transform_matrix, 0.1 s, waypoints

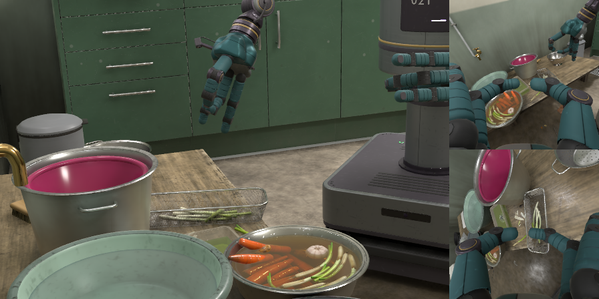R 550 -497 556, 65 -15 -75, -74 -37 -57, 23, tips 0 -29 207, 37 159 211, 0 23 209, -37 159 211. L 598 11 670, 38 -92 -7, -90 -35 -28, 23, tips 0 29 207, 37 -158 213, 0 -22 209, -37 -158 213. Camera 2005 398 985, -82 -48 -31, -49 87 -5
right matrix: 0.189 -0.738 0.647 0.550 -0.918 -0.367 -0.151 -0.497 0.349 -0.566 -0.747 0.556; gripper: 0.023; thumb: 0.000 -0.029 0.207; index: 0.037 0.159 0.211; middle: 0.000 0.023 0.209; ring: -0.037 0.159 0.211
left matrix: -0.230 -0.896 0.380 0.598 -0.169 -0.348 -0.922 0.011 0.958 -0.276 -0.072 0.670; gripper: 0.023; thumb: 0.000 0.029 0.207; index: 0.037 -0.158 0.213; middle: 0.000 -0.022 0.209; ring: -0.037 -0.158 0.213

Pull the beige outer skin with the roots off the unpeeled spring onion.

right matrix: 0.170 -0.771 0.613 0.554 -0.927 -0.337 -0.167 -0.490 0.335 -0.540 -0.772 0.552; gripper: 0.022; thumb: 0.000 -0.028 0.207; index: 0.037 0.165 0.206; middle: 0.000 0.025 0.210; ring: -0.037 0.165 0.206
left matrix: -0.230 -0.896 0.380 0.598 -0.169 -0.348 -0.922 0.010 0.958 -0.277 -0.071 0.670; thumb: 0.000 0.027 0.206; index: 0.037 -0.162 0.208; middle: 0.000 -0.025 0.210; ring: -0.037 -0.162 0.208
